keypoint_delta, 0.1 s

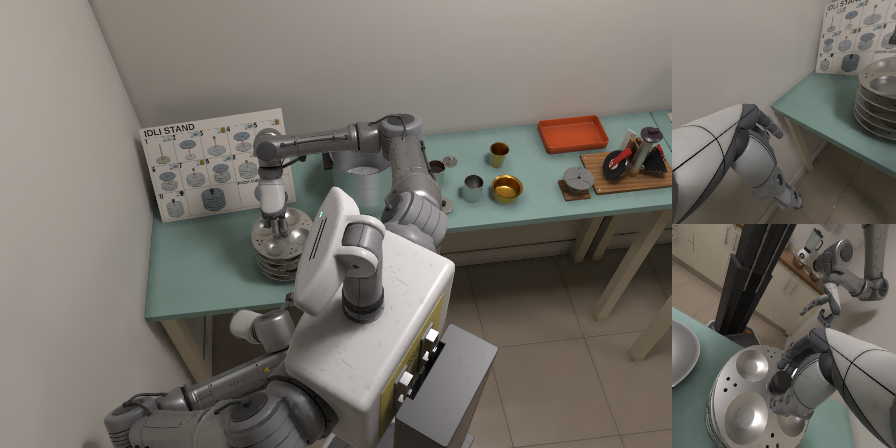R -214 1388 1007, -1 100 0, 1 0 -100, 41, tips 14 22 134, 26 80 135, 7 79 135, -11 43 71. L -264 1419 712, 9 97 25, 94 0 -34, 61, tips 10 1 134, 16 -103 136, 7 -47 80, -11 -44 71. Base. Camera 1564, -4 81 59, 100 5 0

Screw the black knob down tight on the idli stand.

R498499500488501487517500510t501505500i500495500m500495500r500500500 L500500500500500500501500500t500500500i500500500m500500500r500500500 B500500500
